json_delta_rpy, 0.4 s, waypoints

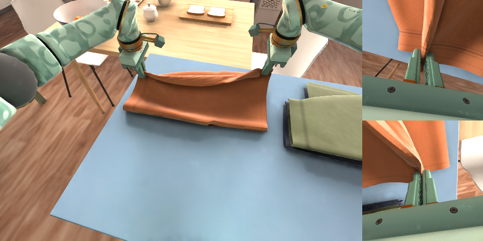R 677 -297 80, 16 -5 -99, 97 -20 17, 3. L 682 140 63, 15 -4 -99, -95 26 -16, 9. Base. Head 0 55. Camera 186 0 474, 57 0 -82, 0 -100 0

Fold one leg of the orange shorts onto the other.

{"right": {"position": {"x": 3.2, "y": -0.9, "z": -3.3}, "rotation": {"roll": -0.1, "pitch": 0.2, "yaw": 0.0}, "grip": 0.00}, "left": {"position": {"x": 2.1, "y": 0.0, "z": -2.7}, "rotation": {"roll": 0.3, "pitch": 0.3, "yaw": 0.0}, "grip": 0.06}}
